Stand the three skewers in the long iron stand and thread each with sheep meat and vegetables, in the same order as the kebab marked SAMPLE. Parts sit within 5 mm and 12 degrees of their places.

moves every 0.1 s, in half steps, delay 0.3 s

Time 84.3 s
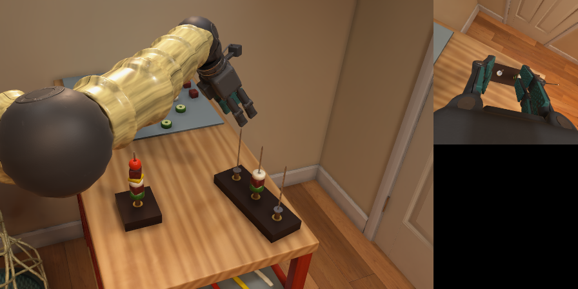C537 R517640480543586528554500416052e464572349

R442528589
R443532587500502500500e532488591
R446534586e531494595
R446538584e529496598
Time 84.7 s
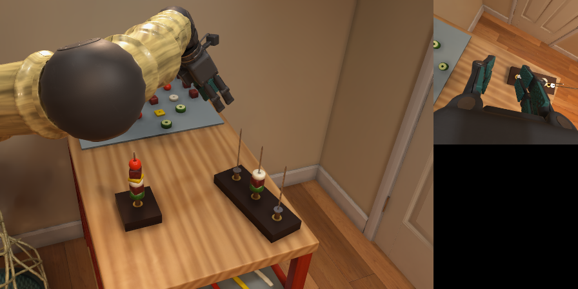C537 R504645499544586527553500415052e471566367

R448538585e526500601
R448542585e523504602
R449544583500502500500e520510603
R452546582
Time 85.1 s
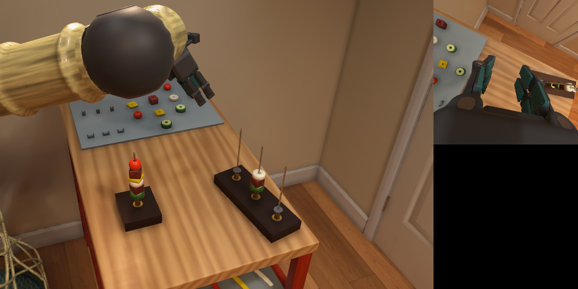C537 R493653518544586526552499415052e477565388

R452550582
R452550582
R452552580503500499500
R453554578
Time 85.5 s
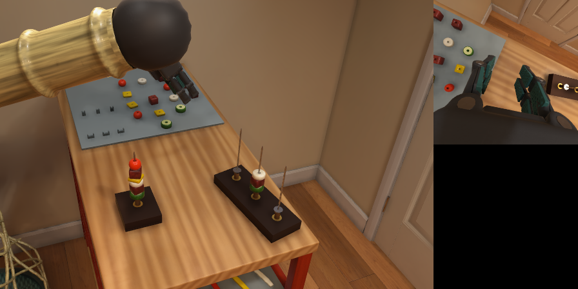C537 R482663536544586525551499414052e480568412

R454556576
R456556571500502500500
R464552561
R474540541
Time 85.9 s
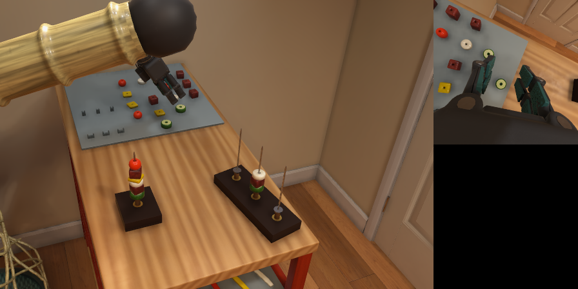C537 R471676554544586526551500414052e481574434

R485526522
R494512509
R496504505
hold
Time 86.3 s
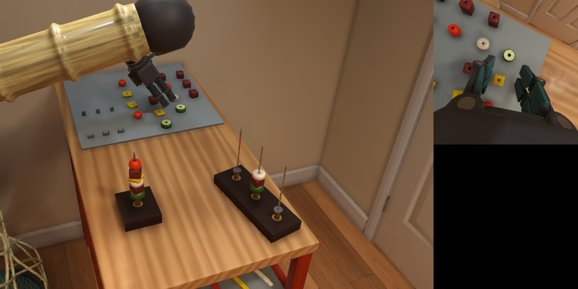C537 R466684562545586525550499413052e480580447

hold
R501498498
hold
R501500498
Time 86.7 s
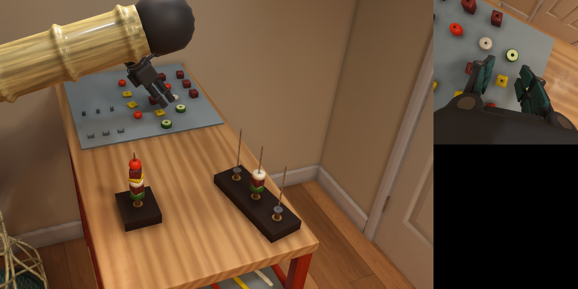C537 R466684563545586526550500414052e480580448

R502500496
hold
hold
hold
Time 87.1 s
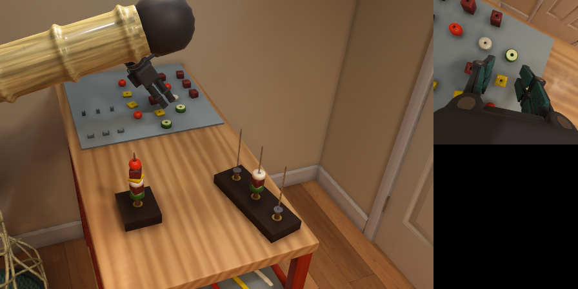C537 R466684562545586526550500414052e480580447

R499514502
R498528504500502500500
R497536501500504500500
R497536501
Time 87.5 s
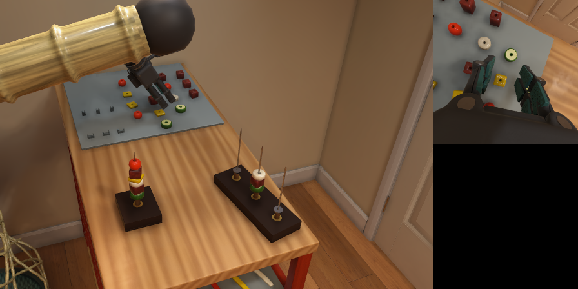C537 R466686562545586526550500413052e480581448

R500526500
R500516500
hold
hold
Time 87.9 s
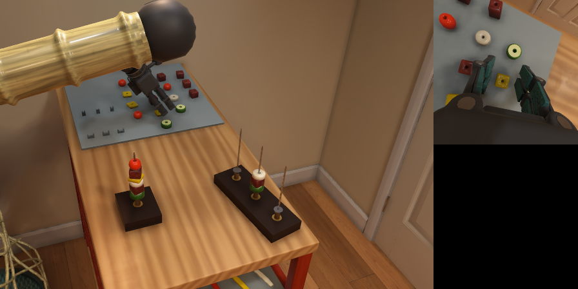C537 R466692563545586525549500413052e480585450

R500500500500500500475
hold
hold
hold
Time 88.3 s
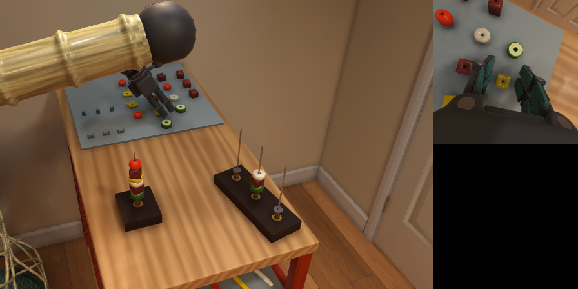C537 R466693563545586525549500413042e480586450

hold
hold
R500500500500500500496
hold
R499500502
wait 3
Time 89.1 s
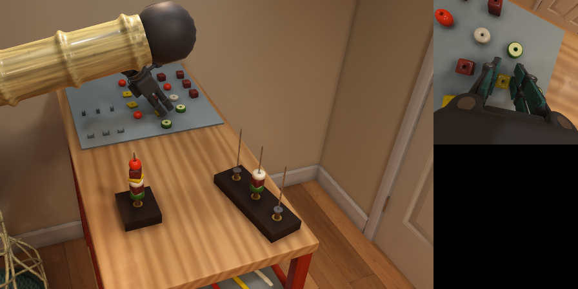C537 R466693563545586525549500413029e480586450

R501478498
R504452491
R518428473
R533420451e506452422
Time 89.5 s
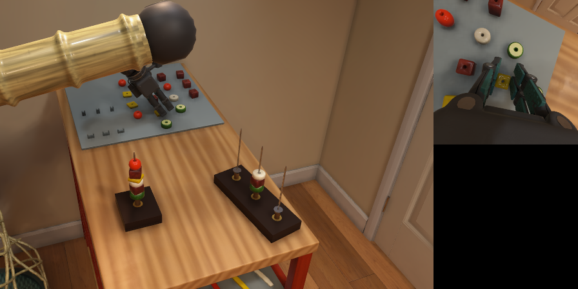C537 R466692563545586525549500413029e480585450

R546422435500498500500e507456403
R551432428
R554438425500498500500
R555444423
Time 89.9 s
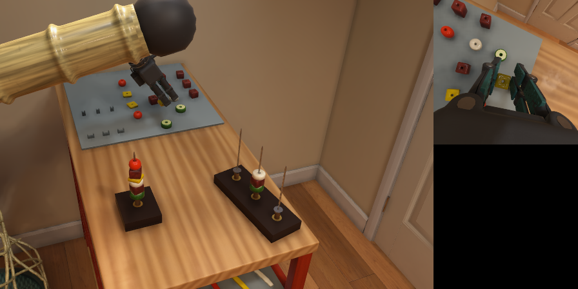C537 R474674551545585526550500413029e481575435

R557448418
R560450417498498499500
R560454417
R559456418e486496393
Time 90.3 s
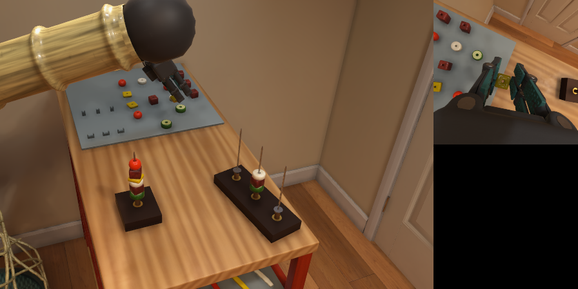C537 R484664536545585526550500414029e481568412

R560458416500498500500
R561462415
R562464413
R561466415
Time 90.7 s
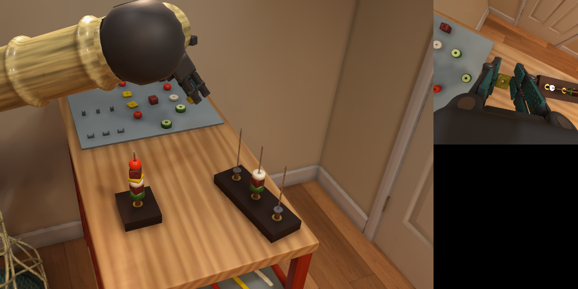C537 R499653516544585527552500415029e477567388

R563468414497498501500
R564472412
R564474412500498500500e471524417
R562480411e470530419
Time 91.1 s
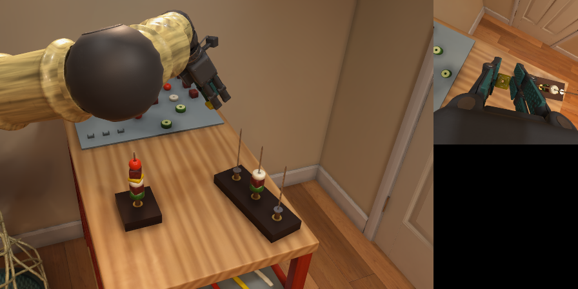C537 R511647499544586527553500415029e471568368

R562486411e470528425
R562492411498498499500e471528434
R560502416
R554514427
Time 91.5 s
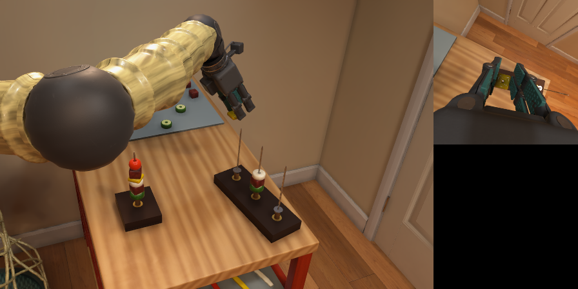C537 R525642480543586528554500416029e465573350

R538520449
R520520472
R507512488
hold
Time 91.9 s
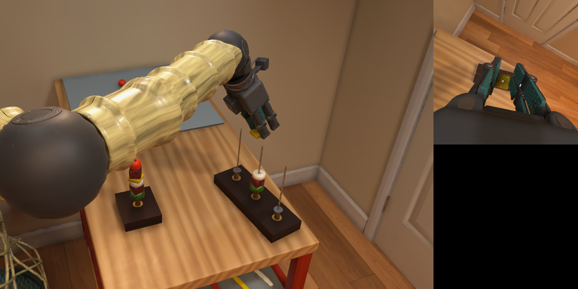C537 R536644464543586528555500416029e460579340

hold
hold
hold
hold
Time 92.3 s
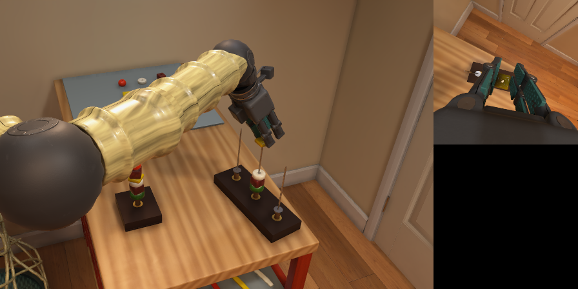C537 R537646462543586527555499416029e460580339

R498498504
hold
hold
R499498502
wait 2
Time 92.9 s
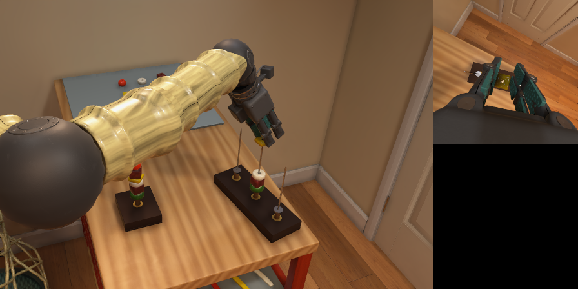C537 R537646463543586527555499416029e460580339

R500508500500498500500
R500516500
R500526500
R500534500503500499500
R500552500
R499568502
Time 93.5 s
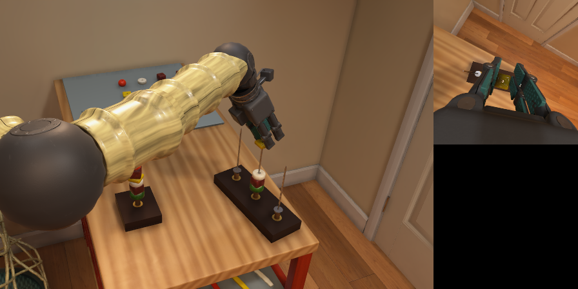C537 R538649463543586528555499417029e461580340

R499568502
R497558501
R498538499
R498522499e504512502
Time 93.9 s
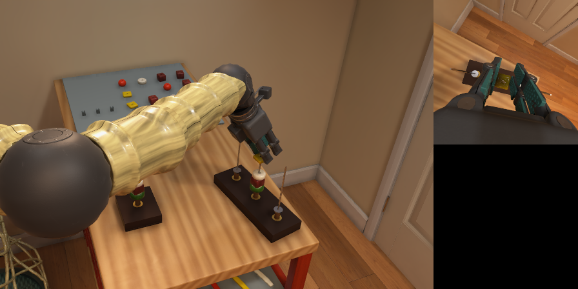C537 R538662463543586529555500417029e462584340

R499508502e504512502
R499502502e502504501
hold
hold
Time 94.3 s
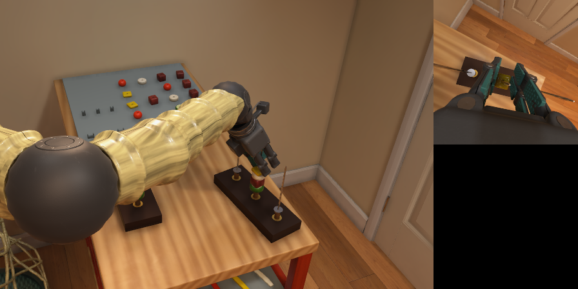C537 R538668463543585529555500417029e463587341

R498498499500500500523
hold
R499500502
hold
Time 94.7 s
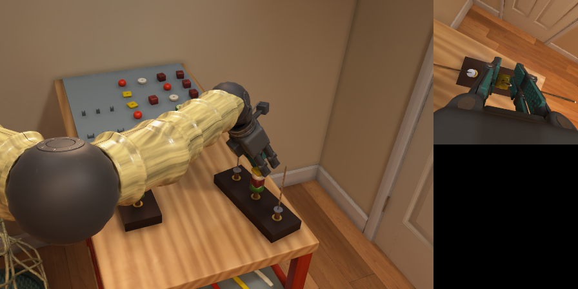C537 R538668463543585529555500417032e463587341

R499496502
R493476497
R488452493
R483424495
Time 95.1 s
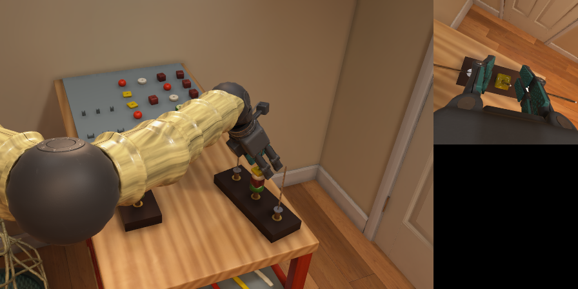C537 R538668463543585529555500417052e463587341

R477404504
R470402525
R466412547
R463434574497502501500e520458547
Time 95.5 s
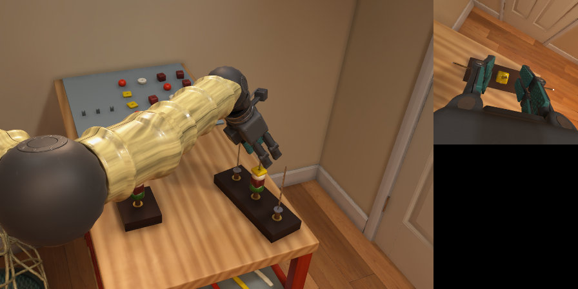C537 R534654462543585529555500417052e460583337

R461456590
R463478601
R462492603
R464504604
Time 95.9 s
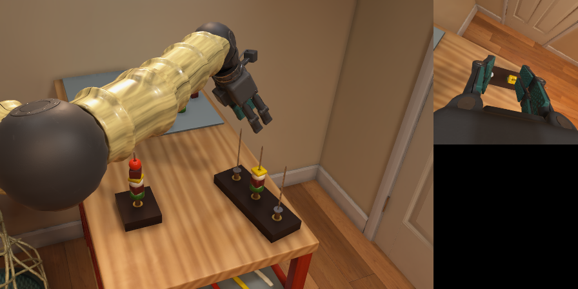C537 R526639476543586528555500416052e463574346

R467512603
R467520603e533486593
R467522601502502501500e532492597
R469528602e528494600
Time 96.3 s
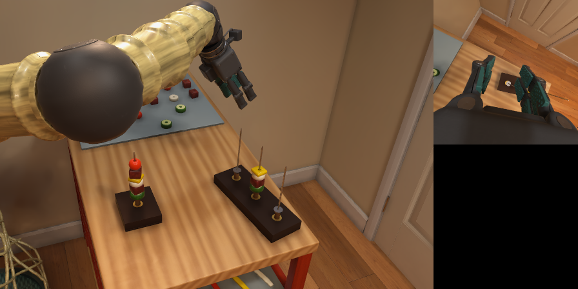C537 R519639498543586527554499416052e470566366

R471528603501500498500e525496603
R470534600
R471534598
R471538596
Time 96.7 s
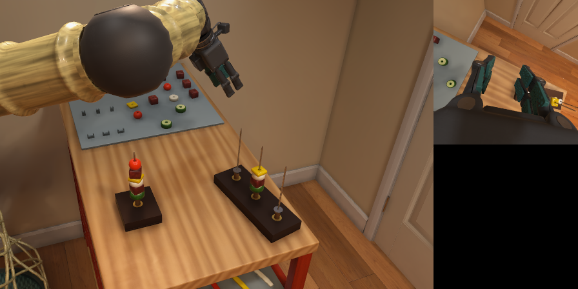C537 R512646523544586527554499416052e476564388

R473540597
R473542597502502501500
R473542597
R474544595
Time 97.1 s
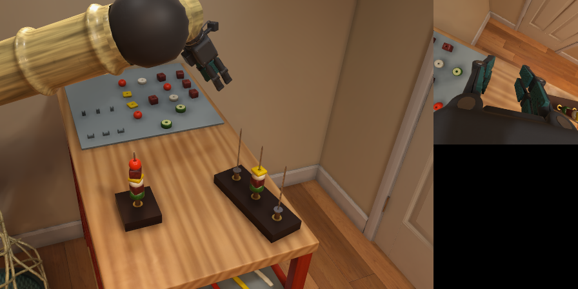C537 R506653541544586527554499416052e480566411

R474546595501500498500e500534600
R475548593
R475550593
R476552592
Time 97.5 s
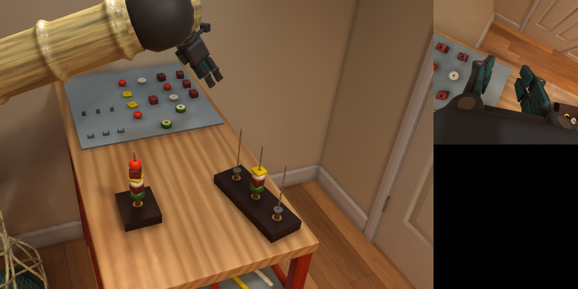C537 R501663562544586527553500415052e480571433

R476554590
R479554582
R481552572501502498500
R486540550
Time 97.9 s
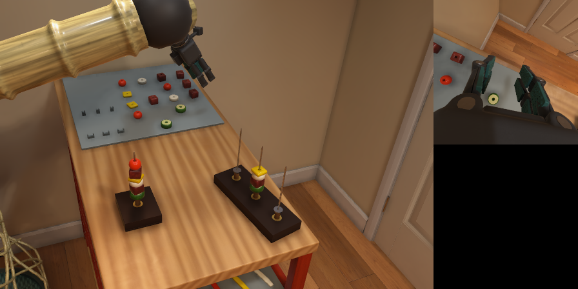C537 R495674582544586527552500415052e478580454

R492526529
R500512511
R498504504
hold
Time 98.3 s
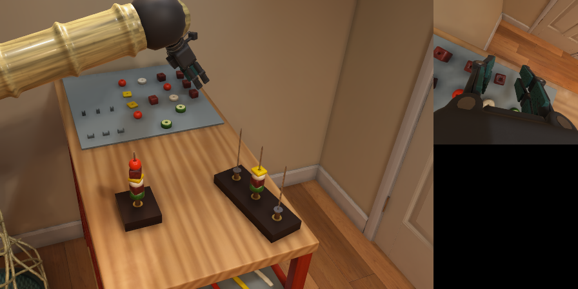C537 R492684594545586526552499414052e474587467

hold
R503498497
R503498497
R501506498
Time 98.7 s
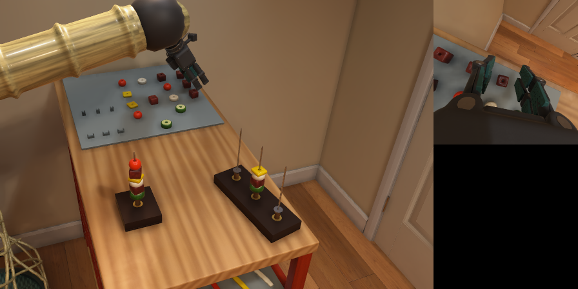C537 R492684594545586526552500414052e474587468

R499520497
R501532498
R501536498502500501500
R500532500
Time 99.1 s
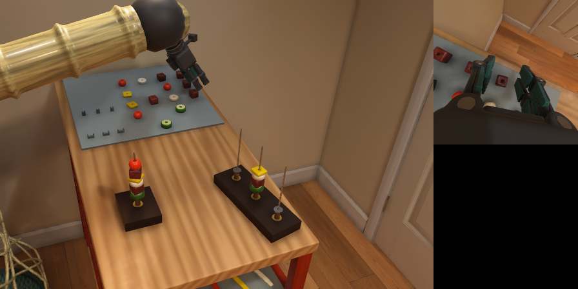C537 R492686593545585526552500414052e474588468

R500520500
R500510500
hold
hold
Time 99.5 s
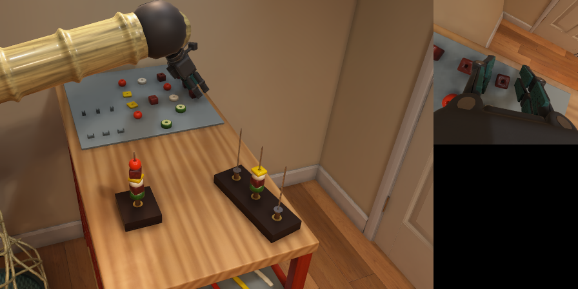C537 R492692593544585527552500414052e475592468

R500500500500500500472
hold
hold
hold
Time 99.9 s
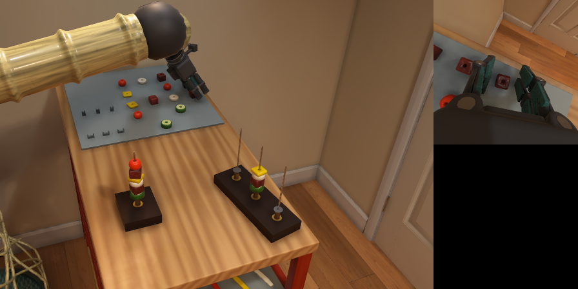C537 R492693593544585527552500414050e475592468

R498500499500500500496
hold
hold
hold
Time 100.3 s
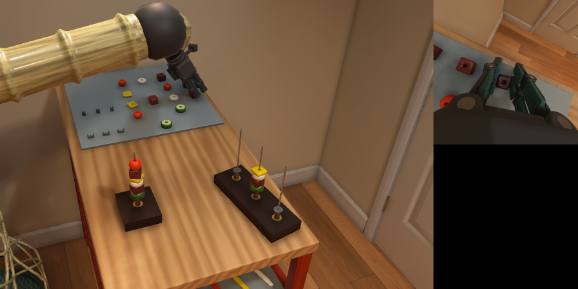C537 R492693593544585527552500414026e475592468

hold
hold
R501500498
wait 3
R501480498
R503456488
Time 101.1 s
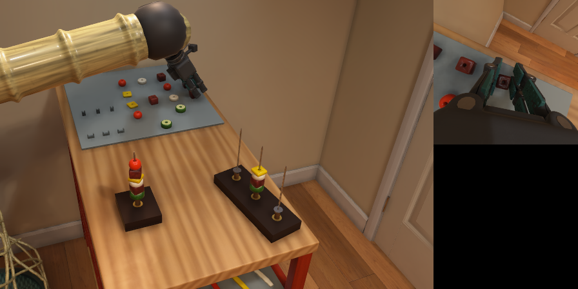C537 R492693593544585527552500414026e475592468

R511436461
R523432434
R530434415499498502500
R531442409
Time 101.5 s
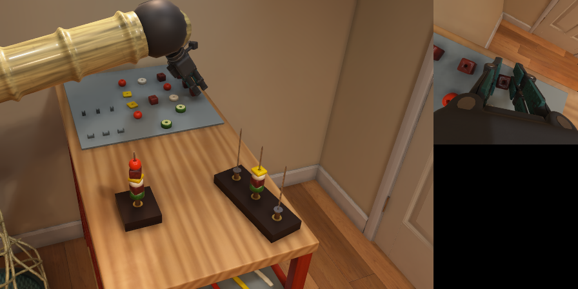C537 R493687591545585527552500414026e476587463

R532446405
R533448403
R535452400
R535454400e508476391
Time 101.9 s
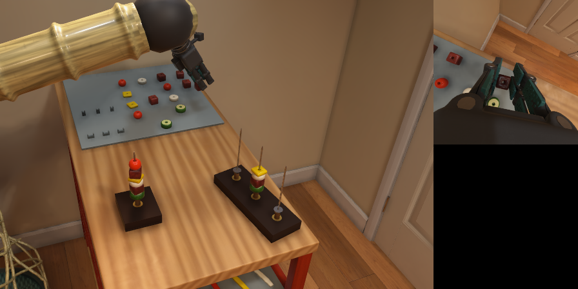C537 R500672571544585528553501415026e480577443

R535456400500498500500
R535458398
R535460398
R535462400
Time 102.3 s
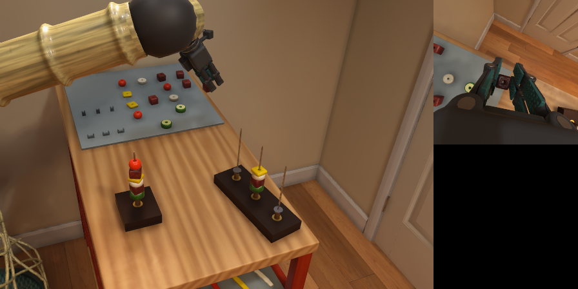C537 R506663552544585528553501415026e482571420

R535464400
R535464398
R538466397499498502500e479502392
R536468396e477510393
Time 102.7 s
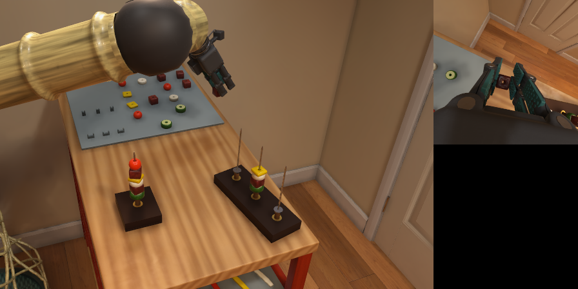C537 R515654527544585529553501416026e479567397

R536470396
R535472398
R535474398
R536478396
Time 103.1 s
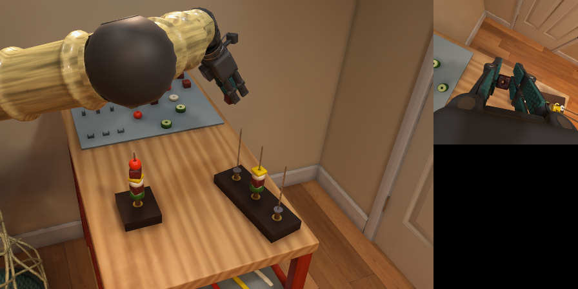C537 R522647508543585529554501416026e474568373

R537484394
R536490396500498500500
R536500402e465538421
R529510413e470536436
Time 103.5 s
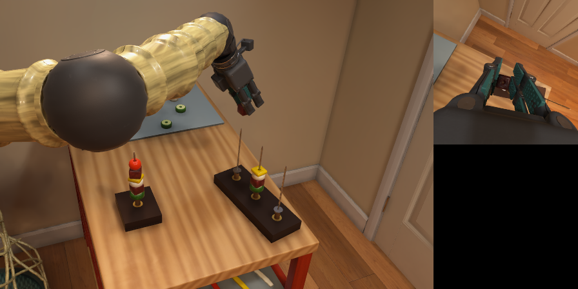C537 R530642485543586529554501416026e466572353

R520518439e479526457
R512518466e488516476
R505514487e499512493
R501504498498500499500
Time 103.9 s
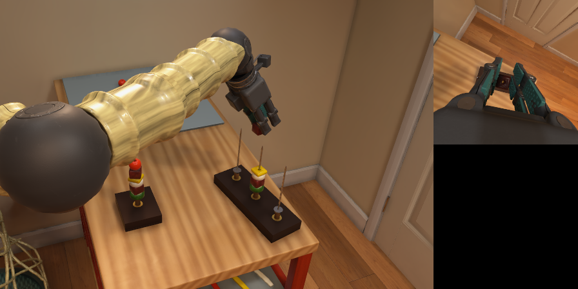C537 R537643465543585530555502417026e460579339

hold
hold
hold
hold
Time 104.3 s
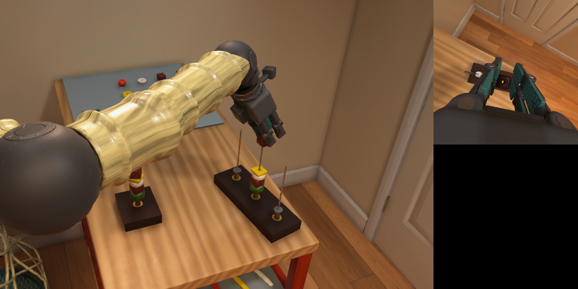C537 R538645462543586529555501417026e459580338

R498498504
hold
R498498504
hold
R498498499
R498500499
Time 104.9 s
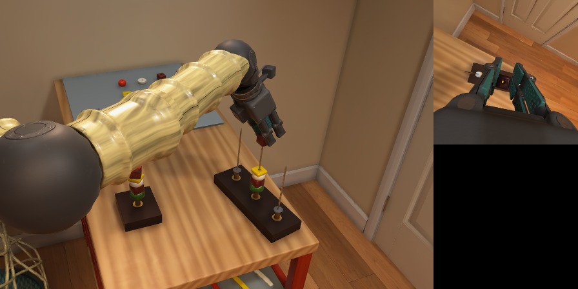C537 R538645462543586529555501417026e460580338

R499508502
R499516502
R499522502
R497528501
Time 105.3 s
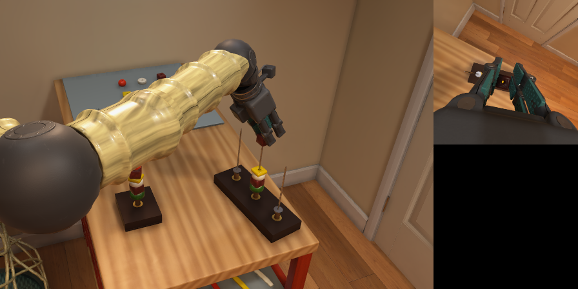C537 R538645462543585529555501417026e460580338

R497544501
R499560502
R500562500
R500552500
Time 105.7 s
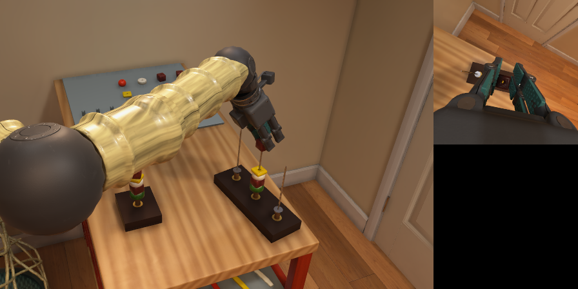C537 R538651462543586529555501417026e461582339

R498534499
R499518502
R499508502
hold
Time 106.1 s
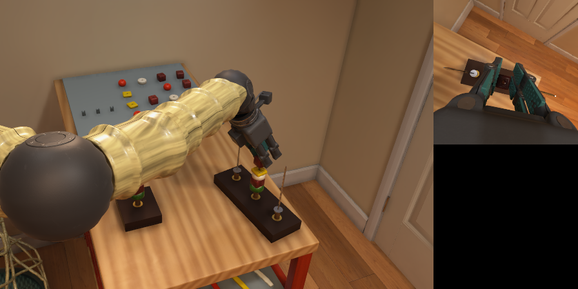C537 R538663462543586529555501417026e462585340

hold
hold
R497498501500500500526
hold
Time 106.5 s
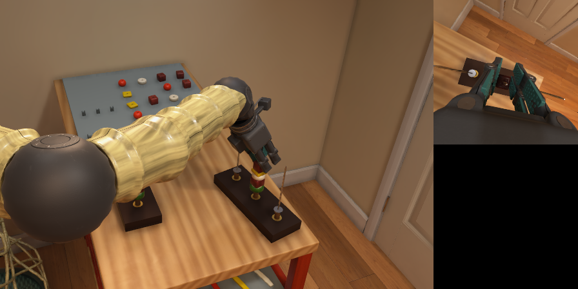C537 R538665462543586529555501417026e463585340

hold
hold
hold
hold
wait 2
